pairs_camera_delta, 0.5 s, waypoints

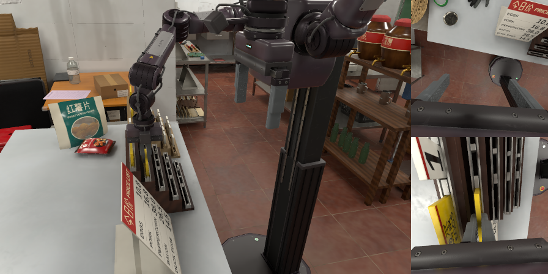R -200 71 1030, -3 89 46, 97 -8 22, 7. L 88 -52 538, -3 89 46, -34 -44 83, 110. Base. Camera 743, 3 -89 -46

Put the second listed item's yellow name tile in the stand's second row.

R: position x=+0 y=+5 z=+3 grip=+12 | L: position x=+0 y=+0 z=+0 rotation rx=-0.1 ry=+0.0 rz=+0.0 | base forward=+0 left=+0 turn_left=+0.0
